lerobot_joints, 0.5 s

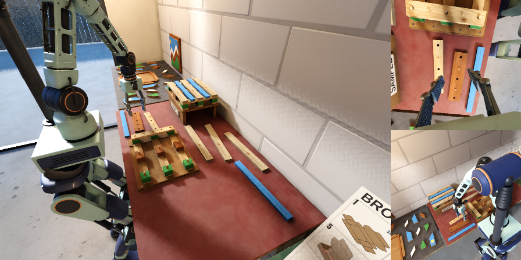R joints -39 15 3 134 -2 32 112, 277 225 106, 0 0 -100, -93 -37 0, 72. Torso joints 352. Base. Camera 222 -754 630, 31 75 -59, 92 -39 -1
{"j1.pos": -39.5, "j2.pos": 14.6, "j3.pos": 3.2, "j4.pos": 133.9, "j5.pos": -1.7, "j6.pos": 31.8, "j7.pos": 112.4, "grip.pos": 52, "t1.pos": 351.8, "forward.pos": 0.0, "left.pos": 0.0, "turn_left.pos": 0.0}

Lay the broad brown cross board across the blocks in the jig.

{"j1.pos": -48.5, "j2.pos": 20.4, "j3.pos": -0.2, "j4.pos": 130.5, "j5.pos": 0.5, "j6.pos": 29.3, "j7.pos": 136.4, "grip.pos": 52, "t1.pos": 351.8, "forward.pos": 0.0, "left.pos": 0.0, "turn_left.pos": 0.0}
